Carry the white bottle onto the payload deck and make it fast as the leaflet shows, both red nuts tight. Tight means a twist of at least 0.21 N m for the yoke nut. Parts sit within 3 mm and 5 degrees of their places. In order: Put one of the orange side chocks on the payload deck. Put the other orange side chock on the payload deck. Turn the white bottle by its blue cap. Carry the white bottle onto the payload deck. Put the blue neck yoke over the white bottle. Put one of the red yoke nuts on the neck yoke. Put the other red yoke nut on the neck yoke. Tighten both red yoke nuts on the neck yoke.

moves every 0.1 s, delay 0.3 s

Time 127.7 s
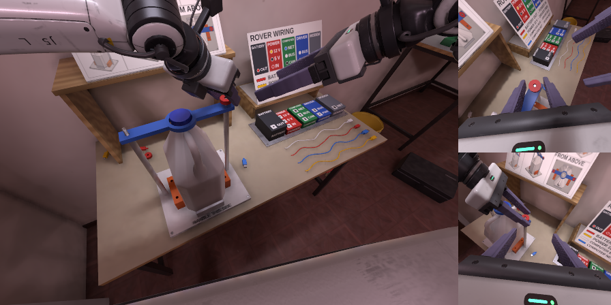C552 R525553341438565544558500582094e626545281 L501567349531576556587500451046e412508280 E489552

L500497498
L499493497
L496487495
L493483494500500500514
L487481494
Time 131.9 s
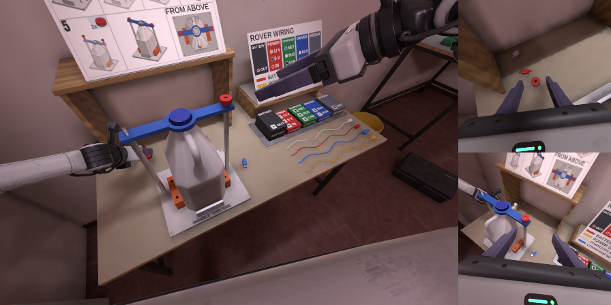C552 R525553341438565544558500582094e626545281 L414637359492574566599500511060e384549260 E489552

L499517510e511508509
L499514509e510508507
L500512507e508507505
L499508505
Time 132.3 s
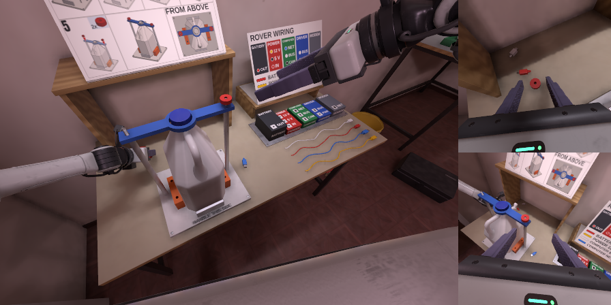C552 R525553341438565544558500582094e626545281 L414644364492574566599500511060e388553264 E489552

L500505503
hold
hold
L499500500500500500460
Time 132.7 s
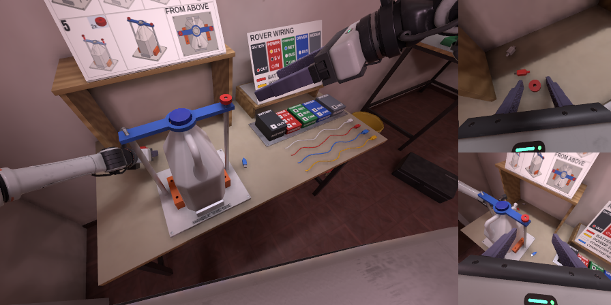C552 R525552341438565544558500582094e626545281 L414649367492574566599500511060e392556267 E489552

L499500500500500500460
L500500500500500500460
hold
L500500500500500500460
L500500500500500500469
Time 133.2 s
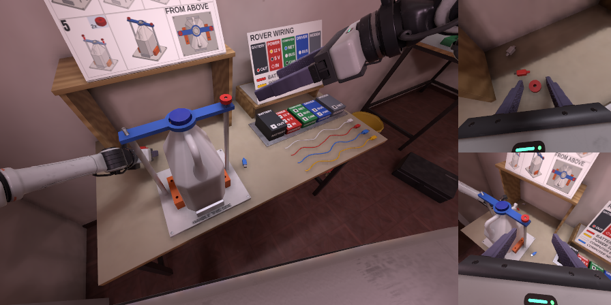C552 R525552341438565544558500582094e626545281 L413650367492574566599500511060e392556267 E489552

hold
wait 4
L500497500
L500492500
L500484499500501500500
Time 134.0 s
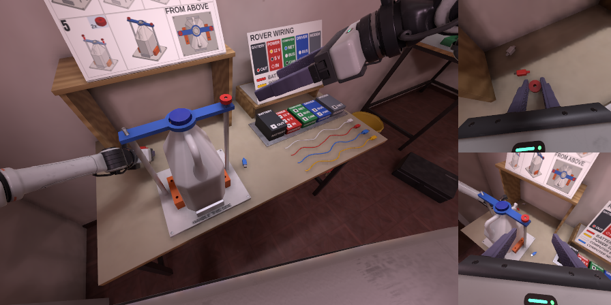C552 R525552341438565544558500582094e626545281 L413650367492574567599500511030e392557267 E489552

L500475498500502500500
L500466497500504500500e486475493
L500459495500505500500e484469491
L501454493500507500500e483466488
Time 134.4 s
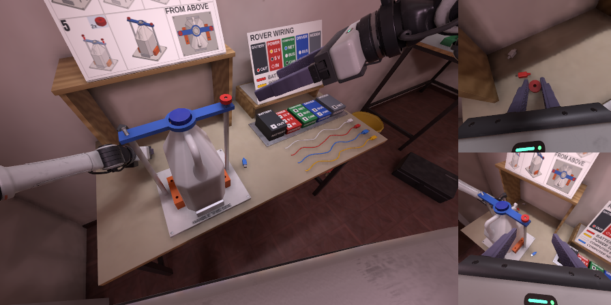C552 R525552341438565544558500582094e626545281 L413645367493574567599501510030e391554266 E489552

L502452491500508500500e484466486
L503450489499509499500
L504450488499510499500
L505451487500510500500
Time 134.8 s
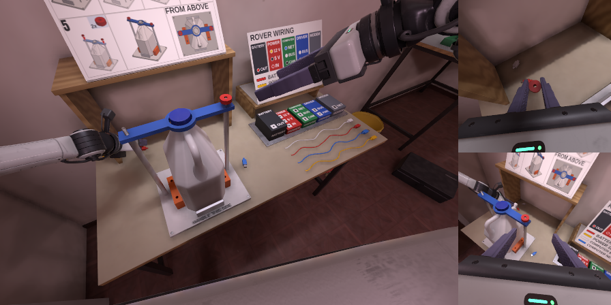C552 R525552341438565544558500582094e626544281 L414626364498574568600501502030e384542262 E489552

L507452485500510500500e490472479
L510453483499511500500
L513454481499511500500
L516456478500511500500
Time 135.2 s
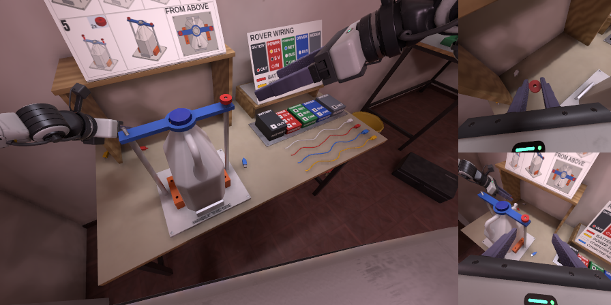C552 R525552341438565544558500582094e626545281 L415604359508574567599501488030e377529253 E489552

L518457476500512500500
L521460474499512500500
L524462473499513500500
L525463471500514500500e496492482
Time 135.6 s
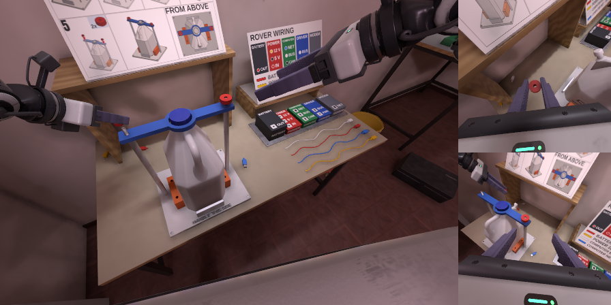C552 R525552341438565544558500582094e626545281 L421585350518574565596501472030e373520243 E489552

L526464470500514499500
L527466469499515499500
L527468470499515500500
L525471473499514500500
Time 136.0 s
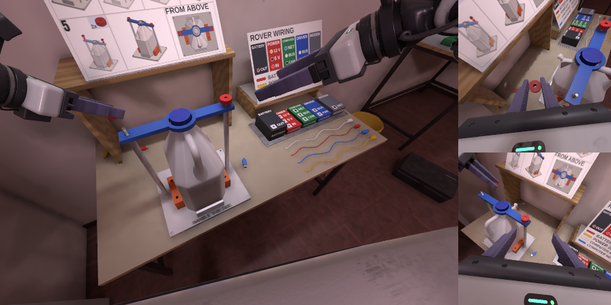C552 R525553341438565544558500582094e626545281 L431568338530574560589501454030e371517234 E489552

L522476476499512500500
L515483483500509500500
L509489490500506499500
L505495495
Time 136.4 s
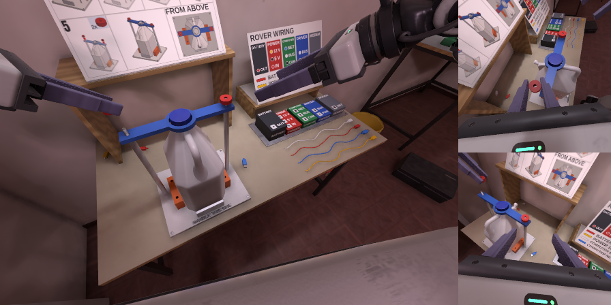C552 R525553341438565544558500582094e626545281 L442555325542574552577501437030e370515230 E489552

hold
hold
hold
L500505500
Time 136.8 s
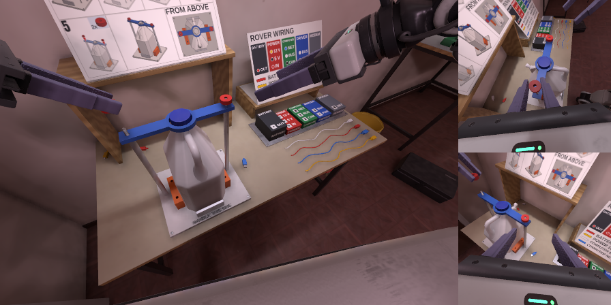C552 R525553341438565544558500582094e626545281 L446551321546574549572500431030e370515229 E489552

L500510500
L500516500
L500520500e500502499
L500520501
L500518500
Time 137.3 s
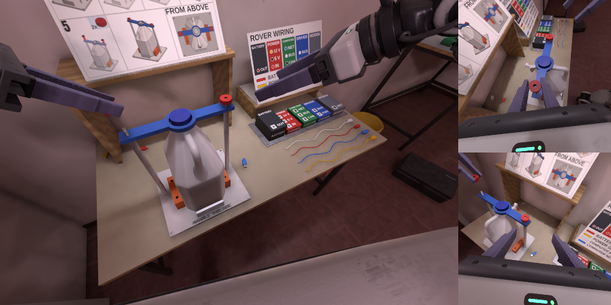C552 R525553341438565544558500582094e626545281 L446553321546574549572500431030e370515229 E489552

L500515499
L500511500
L499509500
L500508500
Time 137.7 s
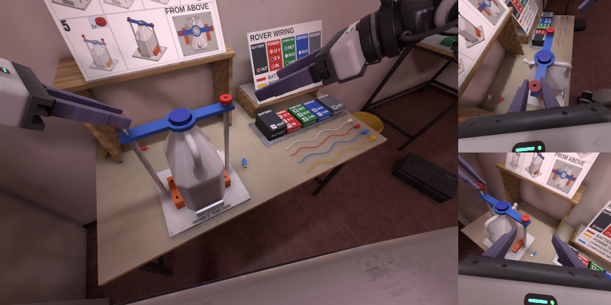C552 R525553341438565544558500582094e626545281 L446561321546574549572500431030e370517228 E489552

L500506500
L500504500
hold
hold
